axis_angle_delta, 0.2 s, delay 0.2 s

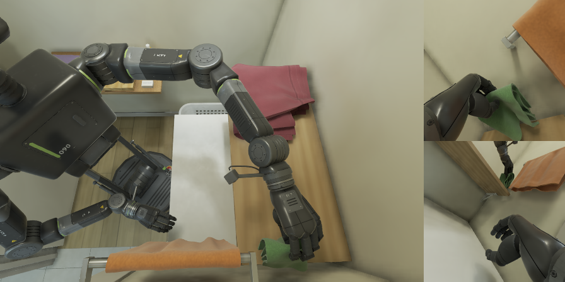R 403 -45 91, 76 19 -62, 60 15 79, 35, tips 15 22 124, 21 71 125, 4 72 125, -13 73 122, -28 74 109. L 723 90 492, 54 -42 -73, -56 47 -68, 5, tips 15 -43 122, 22 -63 126, 4 -63 126, -12 -58 122, -28 -59 109. Base. Camera 538 25 987, -20 33 -92, 83 56 3

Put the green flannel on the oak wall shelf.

right position: 0.0 0.0 0.0; rotation: 0.29 -0.93 0.23 0.1; gripper: 3.5; thumb: 0.0 0.0 0.0; index: 0.0 0.0 0.0; middle: 0.0 0.0 0.0; ring: 0.0 0.0 0.0; little: 0.0 0.0 0.0
left position: 0.8 -0.9 -0.8; rotation: -0.52 -0.16 -0.84 2.2; gripper: 0.0; thumb: 0.3 -1.9 -0.9; index: -0.1 1.6 -0.6; middle: 0.0 0.8 -0.3; ring: -0.1 0.1 -0.1; little: 0.0 0.0 0.0
base: 0.0 0.0 0.0
